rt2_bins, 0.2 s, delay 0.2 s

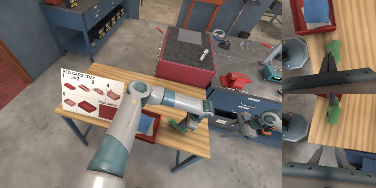R 637 -268 927, 4 33 -94, 100 4 6, 52. L 609 -17 894, 8 17 -98, 100 -2 8, 2. Base. Camera 167 178 1650, 62 12 -78, 29 -95 8

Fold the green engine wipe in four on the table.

0 128 128 128 128 128 128 152 146 147 143 128 126 129 244 128 128 128
